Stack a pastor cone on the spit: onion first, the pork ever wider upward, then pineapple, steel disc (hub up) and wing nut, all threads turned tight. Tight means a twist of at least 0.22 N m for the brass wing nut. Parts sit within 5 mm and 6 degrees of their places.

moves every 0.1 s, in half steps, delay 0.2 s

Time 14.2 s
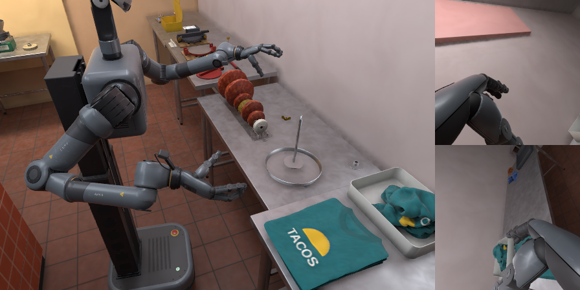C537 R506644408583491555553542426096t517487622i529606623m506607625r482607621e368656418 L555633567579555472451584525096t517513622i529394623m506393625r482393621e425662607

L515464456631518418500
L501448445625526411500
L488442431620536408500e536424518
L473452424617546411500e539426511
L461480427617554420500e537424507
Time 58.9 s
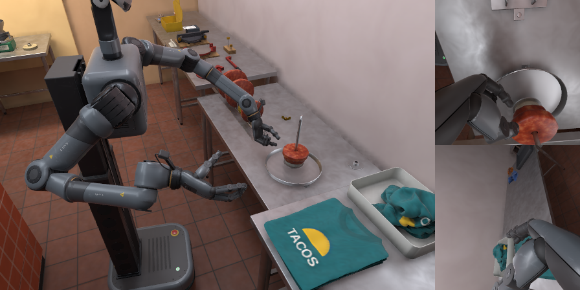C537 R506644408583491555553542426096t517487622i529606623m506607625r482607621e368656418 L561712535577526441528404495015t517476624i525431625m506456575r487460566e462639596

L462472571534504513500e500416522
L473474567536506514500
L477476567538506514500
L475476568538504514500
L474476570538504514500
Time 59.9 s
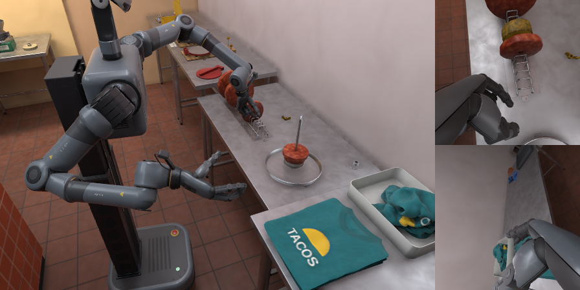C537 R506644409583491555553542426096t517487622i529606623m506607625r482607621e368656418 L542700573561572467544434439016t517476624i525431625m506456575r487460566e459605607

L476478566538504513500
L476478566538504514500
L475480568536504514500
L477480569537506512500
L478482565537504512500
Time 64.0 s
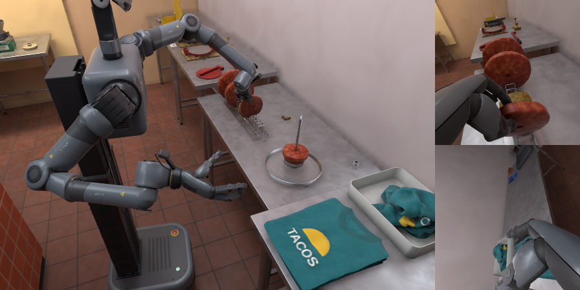C537 R506644409583491555553542426096t517487622i529606623m506607625r482607621e368656418 L537700612542589515546493412005t515469623i525439625m506456568r487460560e465602600

L507432463476498490500t506481494m500500497r500499498e467464521
L517452453467498486500e472480520
L523464446465498485500
L523468445464498486500m500499499r500499499
L523470446464498486500
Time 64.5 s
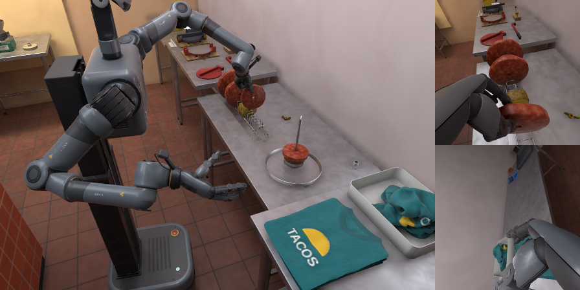C537 R506644409583491555553541426096t517487622i529606623m506607625r482607621e368656418 L539682602550587499546473415004t514469623i525439625m506456565r487458557e456591606

L522472448465498485500
L522472448465498485500
L522472448465500485500t507482494
L523470446463500484500
L523472446462498486500
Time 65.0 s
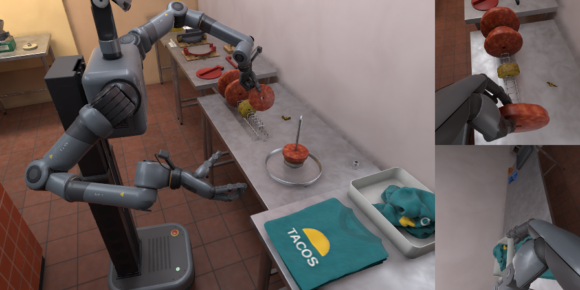C537 R506644409583491555553542426096t517487622i529606623m506607625r482607621e368656418 L546674586561575473542441431005t514469623i525439625m506455564r486457557e452591610

L523472446465498485500
L523472446465498485500
L521472446463498484500
L521472446463498484500
L521474446463498484500
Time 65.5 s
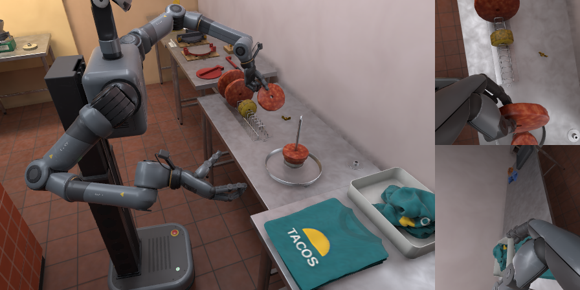C537 R506644409583491555553542426096t517487622i529606623m506607625r482607621e368656418 L553666571570553453533417455005t515469623i525439625m506455564r486457557e450595612

L523474445465498485500t507481494
L523474445465498485500e504524502
L525476441463498484500e507526499
L525480437463500484500
L530490432467500486500
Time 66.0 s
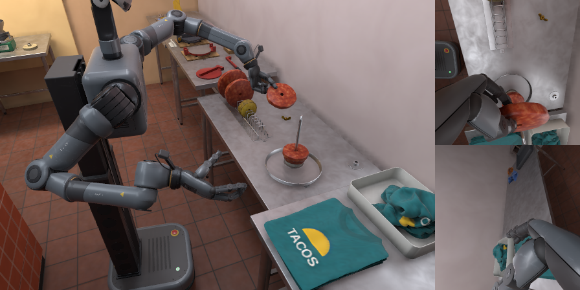C537 R506644409583491555553542426096t517487622i529606623m506607625r482607621e368656418 L559658555577525441521403486005t516469623i525439625m506455564r486457557e450601614

L537502427471498487500
L539516423474498489500
L539524423479500492500
L533524434486500493500
L525518450489498495500
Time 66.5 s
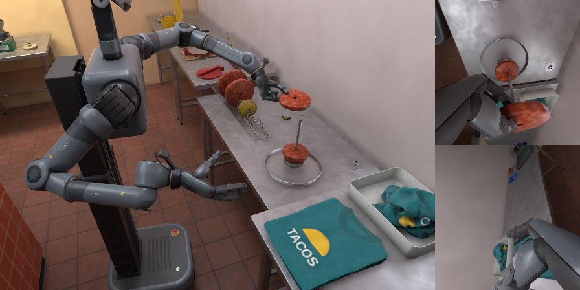C537 R506644409583491555553542426096t517487622i529606623m506607625r482607621e368656418 L569657536579500439510402514005t516469623i525439625m506455564r486457557e457613609

L514512469493498496500
L504502488
hold
L497498501499500497500
hold
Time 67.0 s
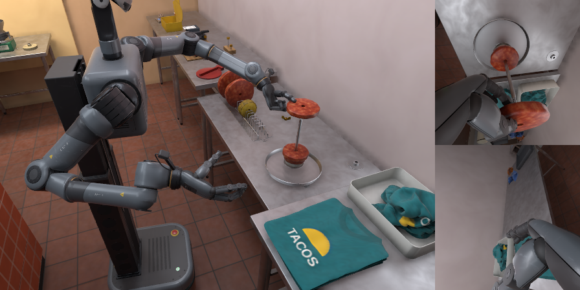C537 R506644408583491555553542426096t517487622i529606623m506607625r482607621e368656418 L574660526579493440508402521005t516469623i525439625m506455564r486457557e463622602

hold
L501510498498502499500
L501524498496502500500
L499530497496500500500
L499528497
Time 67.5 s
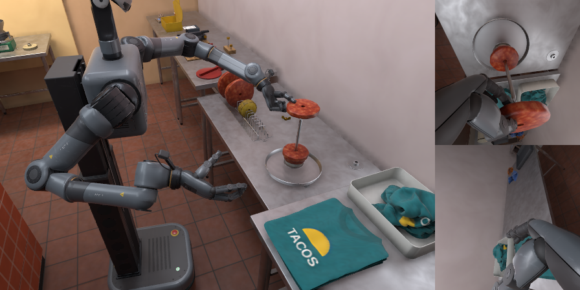C537 R506644408583491555553542426096t517487622i529606623m506607625r482607621e368656418 L574662526579492439507403521005t516469623i525439625m506455564r486457557e463623602

L500528500498500499500
L499528502
L498528499
L498530499
L497540501
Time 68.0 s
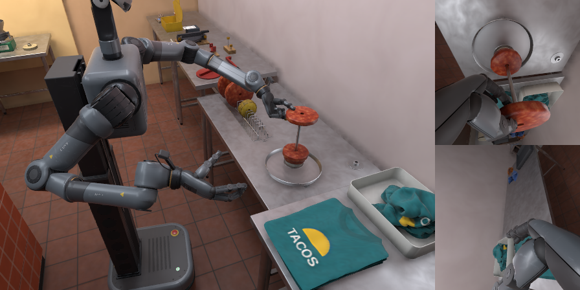C537 R506644408583491555553542426096t517487622i529606623m506607625r482607621e368656418 L574670526579491439507403523006t516469623i525439625m506455564r486457557e462631600

L498550499
L498564499
L498574499
L497578501
L497576501
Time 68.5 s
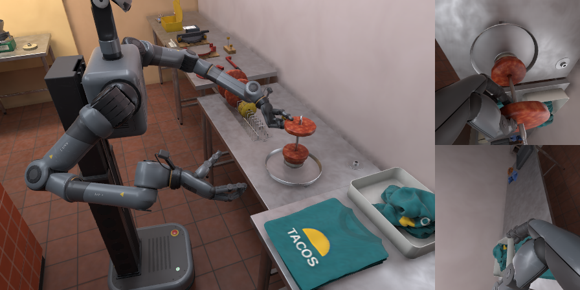C537 R506644408583491555553542426096t517487622i529606623m506607625r482607621e368656418 L574685526579491439507403523006t516469623i525439625m506455564r486457557e461640597

L498564499
L498548499
L498534499
L498526499
L498510499
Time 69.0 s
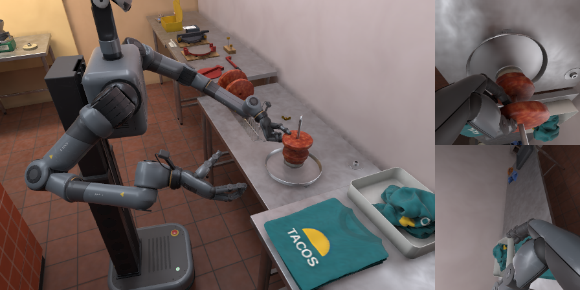C537 R506644408583491555553542426096t517487622i529606623m506607625r482607621e368656418 L574702526579491439507403523006t516469623i525439625m506455564r486457557e459654588

hold
hold
L500498500
hold
L498498499499500502500t505485496i499514495
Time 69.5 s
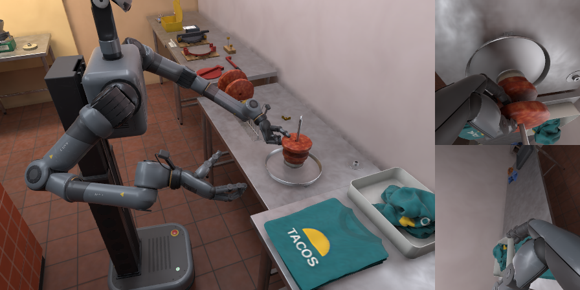C537 R506644409583491555553542426096t517487622i529606623m506607625r482607621e368656418 L574705526579491439507403523006t516469623i525439625m506455564r486457557e458656586

L498496499504500506500t502495499i500505499
L497496501508500511500t500501500i500499500
L494498504512500513500i500499500
L490502506511500514500t500501500i500499500
L488504510511500514500t500502499i500500499
L486506511511500514500t500505500i500497499m500500502r500501502
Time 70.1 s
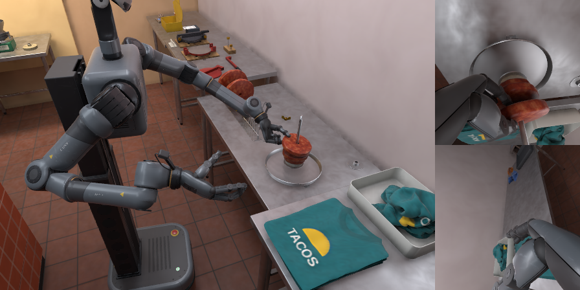C537 R506644409583491555553542426096t517487622i529606623m506607625r482607621e368656418 L574705526579500439514403518009t516471624i525435625m506455564r486457557e462650589

L487506512512500515500t500504500i500497499m500501505r500501505
L487506513511500514500i500498499m500501507r500501505
L485506512508500511500m500501507r500501505
L485508512m500500506r500501505
L485508512501500503500i500502500r500501505
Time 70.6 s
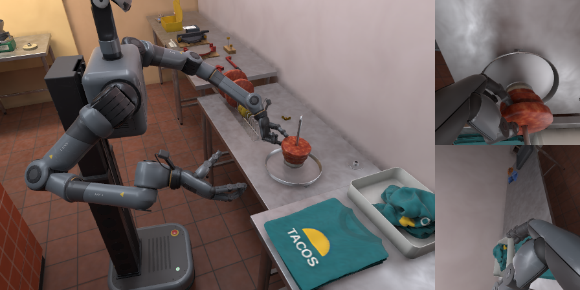C537 R506644408583491555553542426096t517487622i529606623m506607625r482607621e368656418 L570707529578517440527404508015t516475623i526430625m506456568r487459561e466640591

L486506511
L491504504m500500501
hold
hold
L500500500
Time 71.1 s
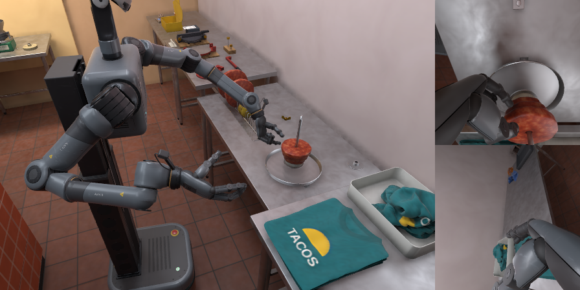C537 R506644409583491555553541426096t517487622i529606624m506607625r482607621e368656418 L567709532578520441530405507015t516476624i525432625m506456574r487460567e464639594

L496498503
L481492515
L461484529e480468544
L444476545504502502500e468452560
L436470560510502503500
